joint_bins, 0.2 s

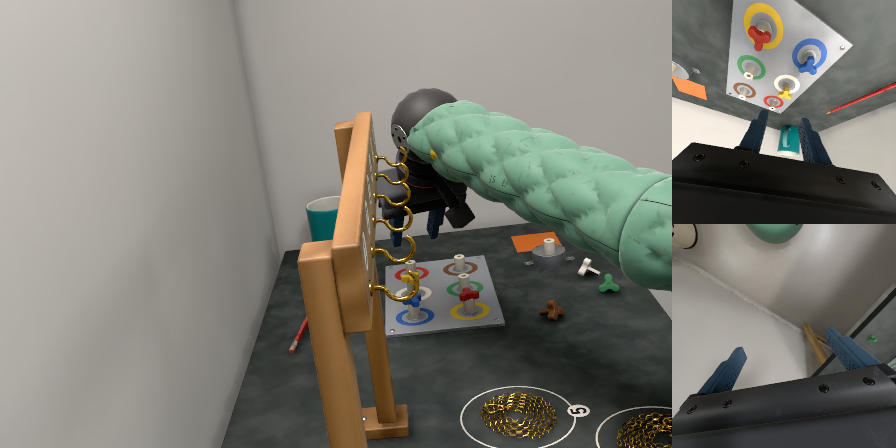R joints 127 20 -142 120 -71 44 -104, 637 -74 266, 0 0 -100, 0 100 0, 110. L joints 44 37 -35 72 59 -64 -16, 1004 403 119, 50 -27 -82, 49 87 0, 42. Torso joints 799. Camera 273 1122 499, 74 -59 -32, -66 -74 -15

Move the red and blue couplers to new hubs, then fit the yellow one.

done
